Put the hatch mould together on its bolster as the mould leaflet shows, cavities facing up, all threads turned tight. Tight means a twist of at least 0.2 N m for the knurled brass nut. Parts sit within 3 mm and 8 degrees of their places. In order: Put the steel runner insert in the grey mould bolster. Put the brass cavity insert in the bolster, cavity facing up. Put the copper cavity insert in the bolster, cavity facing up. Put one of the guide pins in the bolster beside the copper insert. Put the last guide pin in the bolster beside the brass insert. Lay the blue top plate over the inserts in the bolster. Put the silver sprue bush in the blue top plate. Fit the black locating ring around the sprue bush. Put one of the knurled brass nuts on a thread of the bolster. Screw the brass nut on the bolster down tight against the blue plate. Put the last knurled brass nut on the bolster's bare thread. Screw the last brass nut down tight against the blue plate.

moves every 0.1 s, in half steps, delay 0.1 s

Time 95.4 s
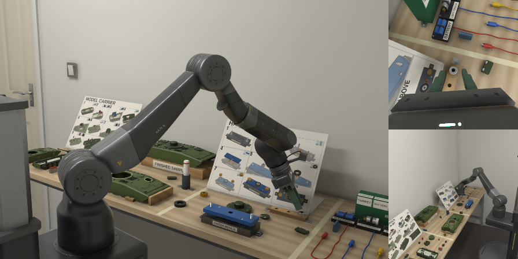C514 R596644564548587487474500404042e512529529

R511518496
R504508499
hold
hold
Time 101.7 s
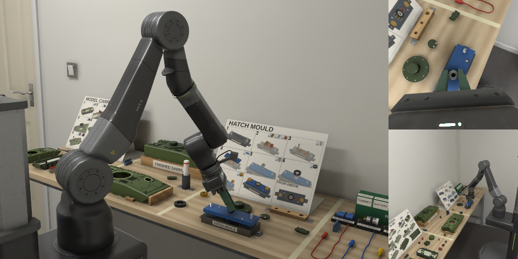C514 R537639549550587495491499400022e482502524

R498506500
R498502500
R498500500
hold
hold
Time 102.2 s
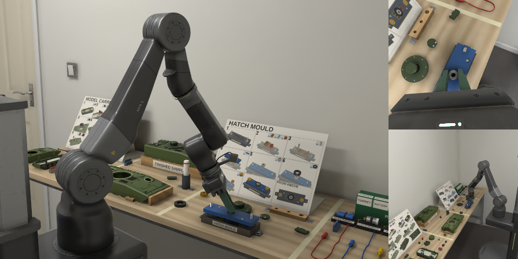C514 R537640549550586495491499400022e483503525

R498500500500500500512
hold
hold
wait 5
R498484500500498500500
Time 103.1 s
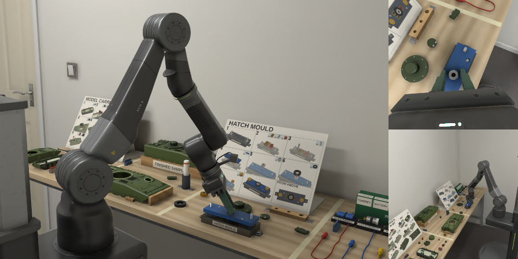C514 R537641549550586495491499400034e483503525

R493468503500496500500
R471458520502490502500
R446460542502482502500
R431472555500478502500
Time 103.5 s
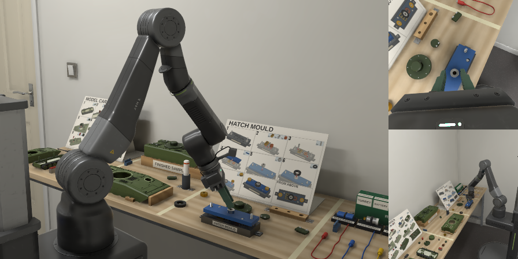C514 R534635551549587497495500400034e478499522

R424484560499476504528
R422492561501476504500
R420500561501478504500
R419506563499478504500
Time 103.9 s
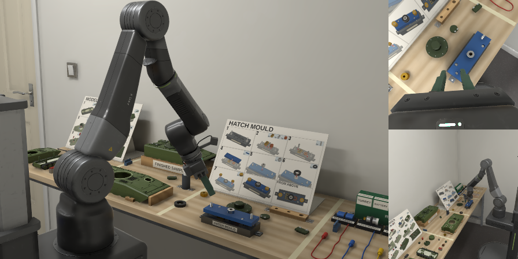C514 R518631564547588505512499401034e468496524

R421510563500476502500
R424516560502476502500
R429524555501478504500
R441528545499482504500
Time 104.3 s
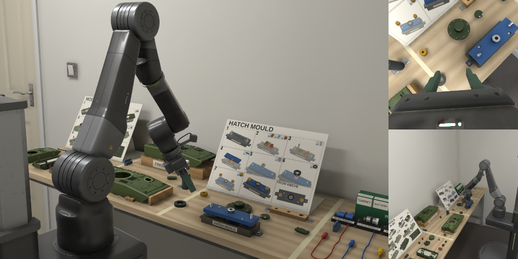C514 R501633578544589513530499404062e462496531

R456530534499486504500
R474528519500490502500
R489520506502492500500
R494510501
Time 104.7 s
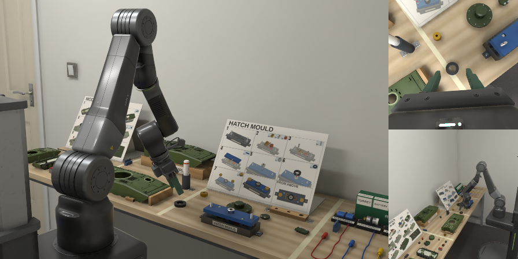C514 R491639586541590517540499408062e460500540

R498502498
hold
hold
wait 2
R508518502
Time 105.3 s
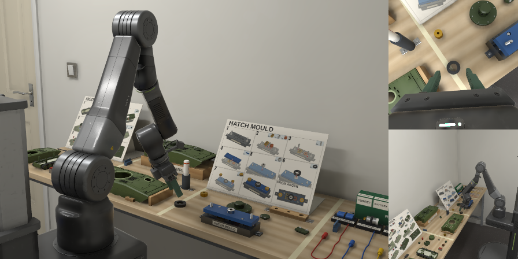C514 R490641586540590519542500409062e461501541

R515536505
R517542508
R515536507
R511528504
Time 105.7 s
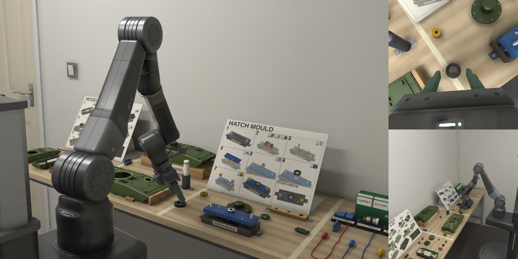C514 R493647587540590519542500409062e464505547

R508520502500500500500
R504510499
hold
hold
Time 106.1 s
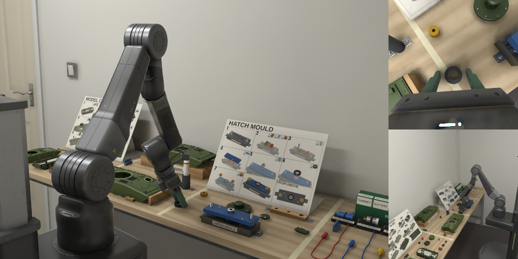C514 R495652588540590518542500409062e467509551

R498498500500500500460
R498498500500500500460
R498498498500500500460
R500498498500500500460
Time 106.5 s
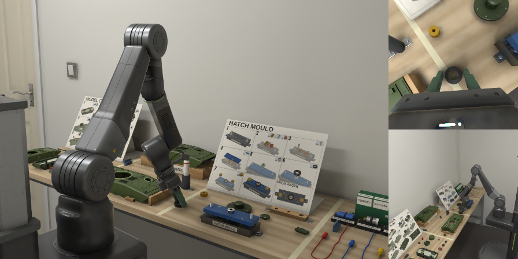C514 R495652588540590518542500409043e467509551

R500498498500500500490
R498498498500500500490
R498498498500500500490
hold
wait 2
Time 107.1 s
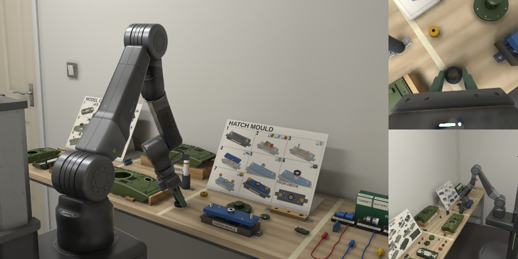C514 R495652588540590518542500409043e467509551

hold
R500486500502496498500
R502470498505490497500
R512454490510484492500
R525442481513478488500
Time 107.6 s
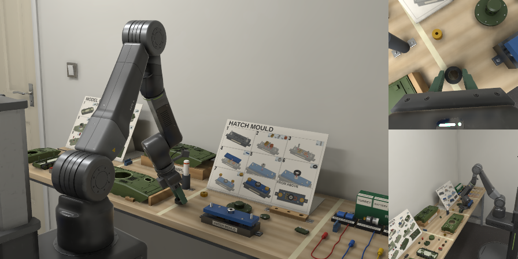C514 R496648588541589522546501411043e466507548

R540440467513474488500
R550446457512474490500
R545462460510480492500
R533476468505486495500
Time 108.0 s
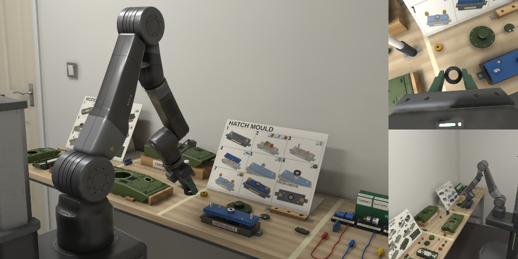C514 R505636580541582539563505422043e465499534

R528482473501488496500
R531482472501488496500e503494476
R538482463501486496500e500492480
R549482453498484498500
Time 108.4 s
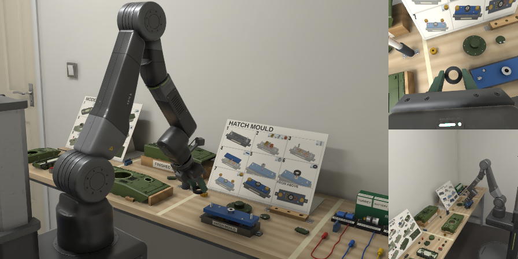C514 R512632574539580545571505429043e467496527

R557484445496480497500
R564488438492478498500
R565496436487478501500
R562506438485478503500
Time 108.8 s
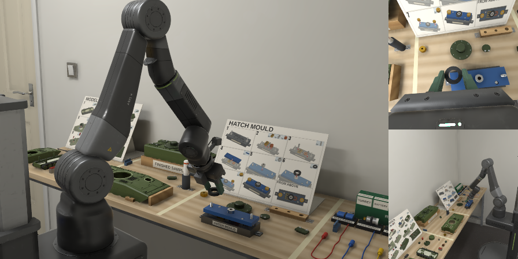C514 R525630562532582547581502441043e470495519

R553514444483478505500
R535522458484482507500
R519522475489488506500
R508518489491492502500
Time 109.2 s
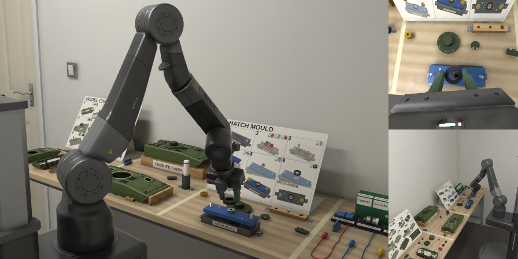C514 R535633551521588542589500454043e479498517

R498510498496494501500
hold
R498498500500500500500
hold
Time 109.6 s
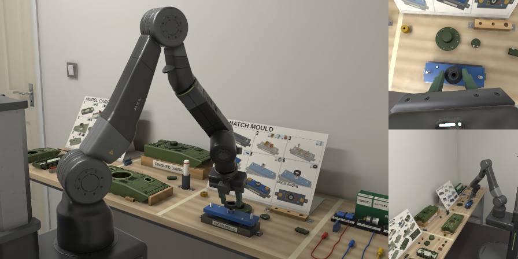C514 R536635550519590540590500457043e482500518

hold
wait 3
R498502498
R498504498
R498506498
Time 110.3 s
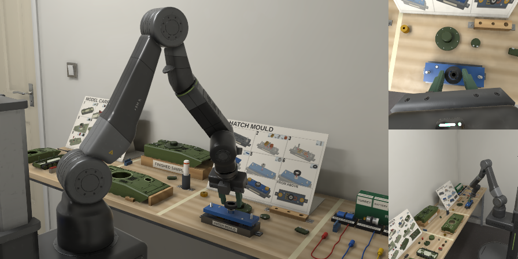C514 R536636550519590540590500457043e482500518

R498508500
R498510500
R498510500
R498510500
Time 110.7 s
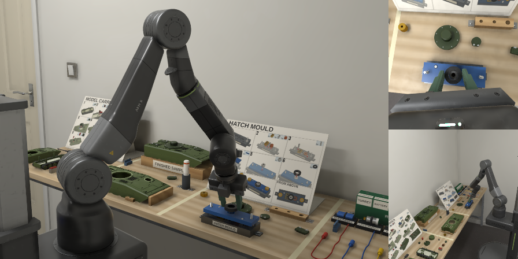C514 R536638550519590540590500457043e484501519

R498510500
R498508500
R498506500
hold
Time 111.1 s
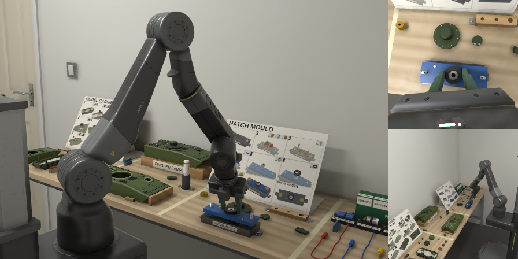C514 R536641550519590540590500457043e486502519

R498500498
hold
R498500500498500500500
hold
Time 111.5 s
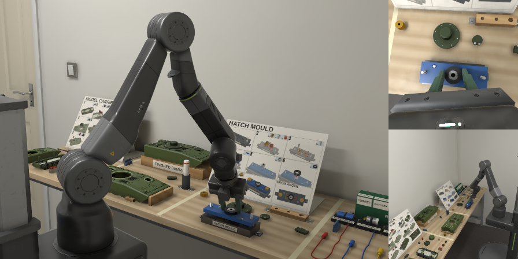C514 R536641550519590540590500457043e486503519

hold
R498500500500500500512
hold
hold
hold
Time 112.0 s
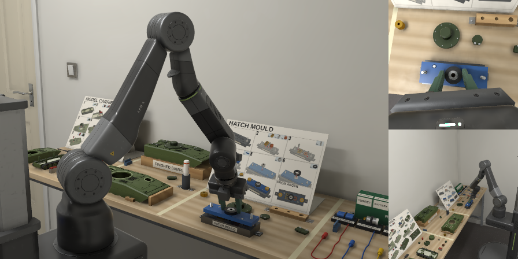C514 R536641550519590539590500457046e486503520

hold
hold
R498482502500498500500
R494464509498494502500
R484456536491486504500
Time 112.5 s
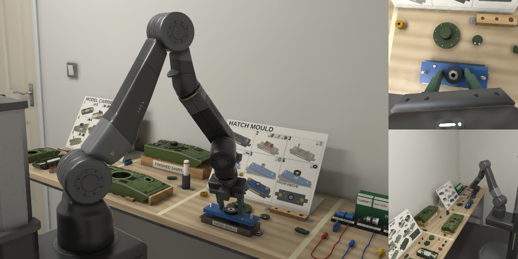C514 R536640550519590539591500458055e485502519

R474458564485480505500
R468470585483476505500
R466482595483474505490
R465490597480474506500
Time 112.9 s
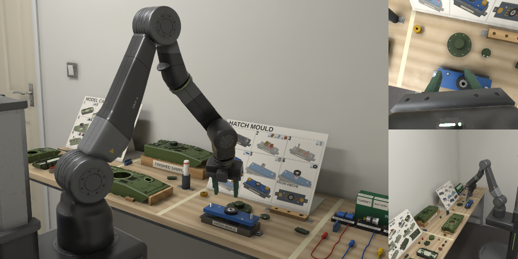C514 R531631563510594532596499471055e476499525

R465496597481474504500
R465502597481474502500
R466508595481474502500
R468516593484474501500
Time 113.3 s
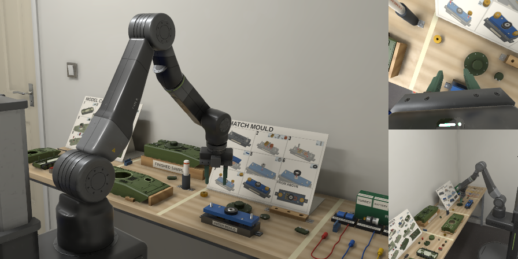C514 R524630585502598518600499491045e472503538

R469522589484474501500
R474528574484478501500
R480532555488482499500
R489528532492488498500
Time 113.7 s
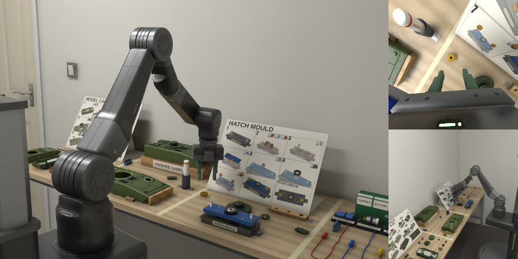C514 R517635604500600504600500510045e471513554

R495522513496492499500
R498512502
hold
hold
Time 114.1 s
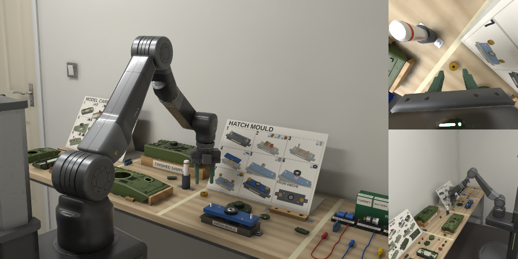C514 R516641609500600500599500517045e471518560

R500500498
R500504498
R500520498
R500536498
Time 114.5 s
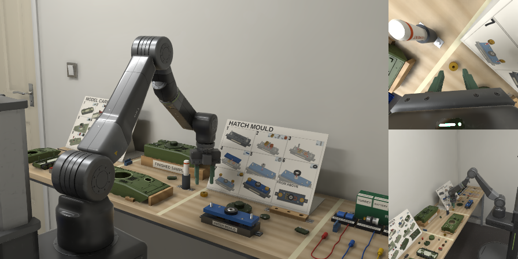C514 R516641609500600500599500517045e471518560

R500542498
R500538500
R498532498
R498524498
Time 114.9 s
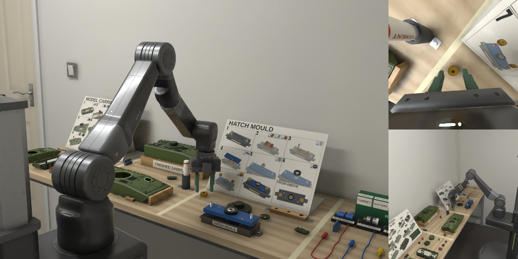C514 R516650609500600500599500516045e473523564

R498512498
hold
hold
hold
hold
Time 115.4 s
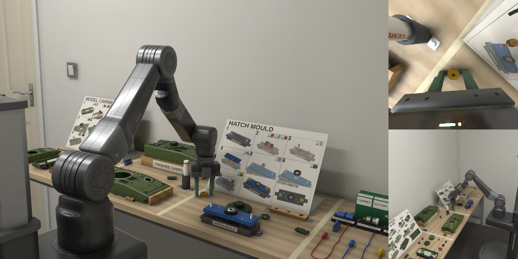C514 R516653609500600500599500516045e474524565

R500498498500500500460
R500498498500500500460
R500500498500500500460
hold
R498498500500500498467
hold
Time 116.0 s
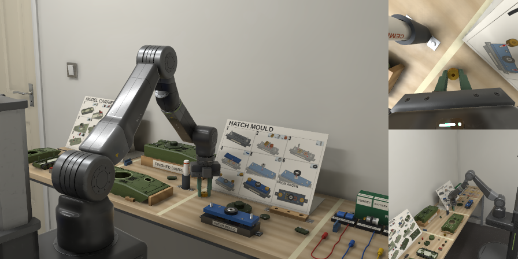C514 R516653609500600500599500516025e474525565

hold
R500498498
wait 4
R501480494500494500500
R505460487500486500500
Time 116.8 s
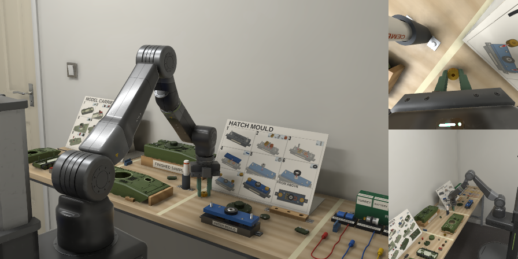C514 R516653609501600500599499516025e473524565

R513450468500476500500
R523448450500468502500
R530452437500466502500
R533458429500464500500
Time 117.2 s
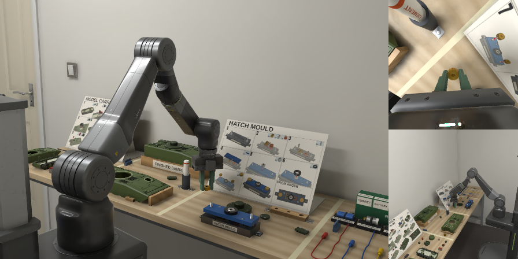C514 R519644603500600500594500533025e473517558

R534464427500464500500
R534468425498464500500
R534472425498462500500
R535476423500462500500
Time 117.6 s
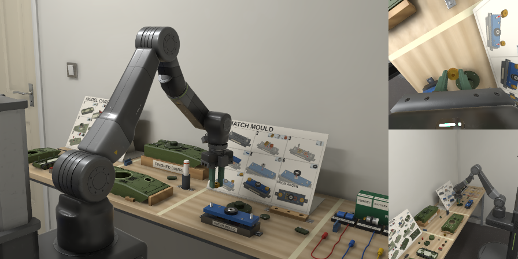C514 R527635587500600500581500558025e476510547

R535480423500464500500
R536480424500464500500
R535484423500464500500
R535486423500464498500
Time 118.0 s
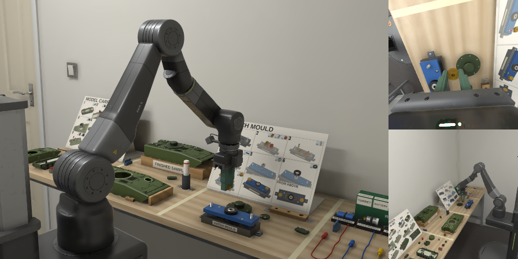C514 R535631570500600501562500579025e479506537

R537488422498462498500
R537494422498462500500
R535500423500464500500
R532506427500466500500
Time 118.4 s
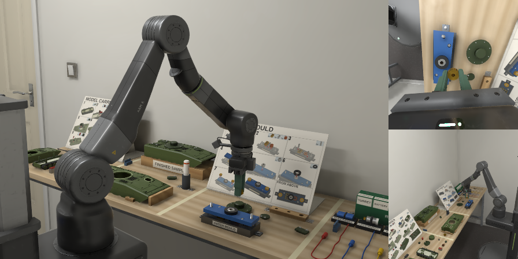C514 R543629553500600500537500593025e483504528

R527514438498470500500
R522522456498474500500
R512522474500482500500
R502518488500490498500
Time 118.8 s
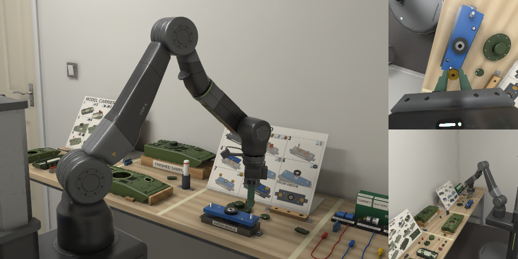C514 R550632540500600500514500599025e489506523

R499510496
R498502500500498500500
hold
hold
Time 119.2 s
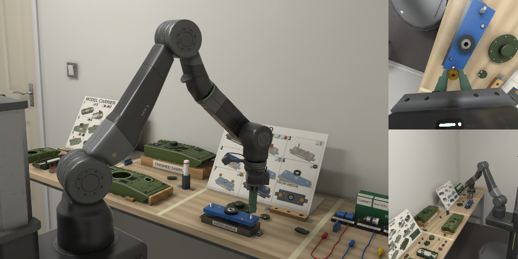C514 R551635538500600500509500600025e491507523

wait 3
R498500500
R498504500
R498506500
R498508500
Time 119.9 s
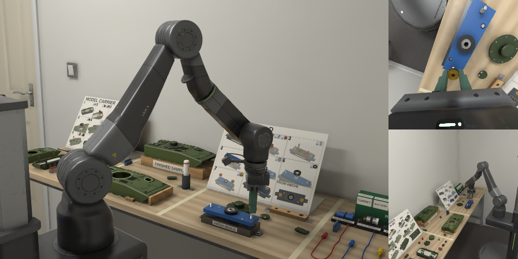C514 R551636538500600500509500600025e491507524

R498510500
R498512500
R498512500
R498512500
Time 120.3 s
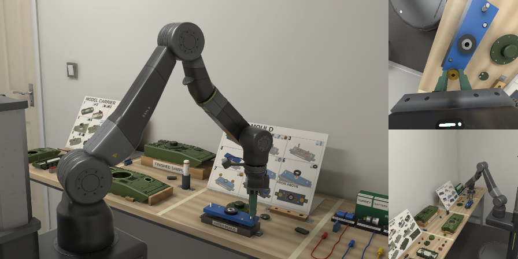C514 R551639538500600501509499600025e493508524

R498512500
R498510500
hold
hold
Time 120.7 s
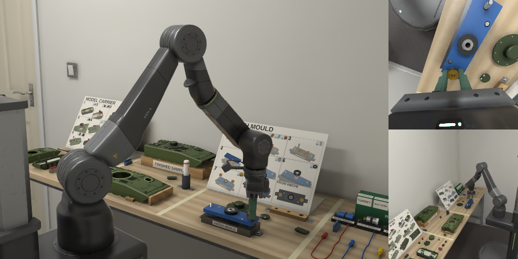C514 R551641538500600500509500600025e494510525

R498500498500542498500
R498500498500586498500
R498500498500600500500
R498500498500602500500
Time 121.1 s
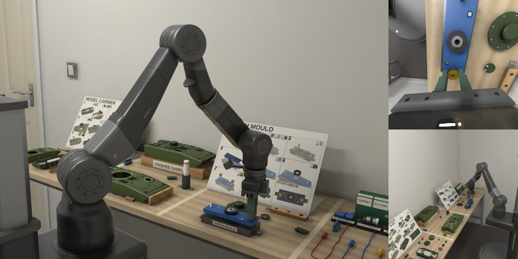C514 R551641538500600500548500588025e494510525

R498500498500602500500
R498500500500600500500
R498500500500600500500
R500500500500600500500
